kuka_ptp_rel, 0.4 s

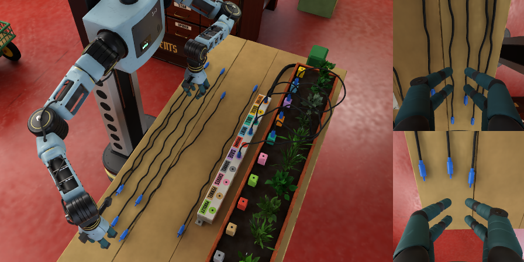R joints -36 74 41 70 77 -90 -29, 307 -680 82, 0 2 -100, 100 -2 0, 23, tips 18 -20 131, 19 19 131, -19 19 131, -19 -20 131. L joints 62 20 -80 121 66 -101 95, 310 -4 85, 0 -1 -100, -100 1 0, 19, tips 18 18 131, 19 -18 131, -19 -18 131, -19 17 131. Torso joints 667. Base. Camera 756 -915 1202, -26 53 -81, 90 43 0

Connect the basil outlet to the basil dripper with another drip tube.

R: PTP_REL {A1 0.32, A2 0.60, A3 -1.03, A4 -0.75, A5 0.61, A6 0.51, A7 -0.14}
L: PTP_REL {A1 0.03, A2 -0.18, A3 -0.01, A4 -0.40, A5 0.04, A6 0.03, A7 -0.18}
L: GRIP(19.2)
SET_base({forward -50.9, left 58.1, turn_left -0.12})
